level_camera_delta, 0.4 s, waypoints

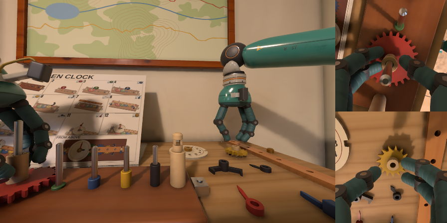R 197 65 330, 0 100 1, 100 0 6, 27, tips 0 -22 146, 12 21 147, -12 22 147. L -217 70 163, 32 94 13, 26 4 -96, 21, tips 0 19 145, 12 -18 146, -12 -19 146. Base. Camera 123, 0 -2 100, 100 0 0

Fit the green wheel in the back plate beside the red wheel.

R500500500500500500499t500500500i500500500m500500500 L499486500500500500501t500500500i500499500m500500500
